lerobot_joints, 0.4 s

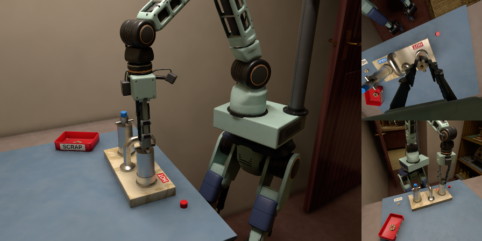R joints 22 20 21 103 -8 59 29, 490 -39 196, -1 0 -100, 45 89 0, 39. Torso joints 364. Base. Camera 992 601 581, -66 -65 -39, -70 71 0
{"j1.pos": 22.2, "j2.pos": 19.9, "j3.pos": 21.0, "j4.pos": 103.3, "j5.pos": -8.0, "j6.pos": 58.6, "j7.pos": 28.9, "grip.pos": 29, "t1.pos": 363.9, "forward.pos": 0.0, "left.pos": 0.0, "turn_left.pos": 0.0}

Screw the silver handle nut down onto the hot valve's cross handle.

{"j1.pos": 30.6, "j2.pos": 21.7, "j3.pos": 31.7, "j4.pos": 102.8, "j5.pos": -12.6, "j6.pos": 59.9, "j7.pos": -18.2, "grip.pos": 29, "t1.pos": 363.5, "forward.pos": 0.0, "left.pos": 0.0, "turn_left.pos": 0.0}
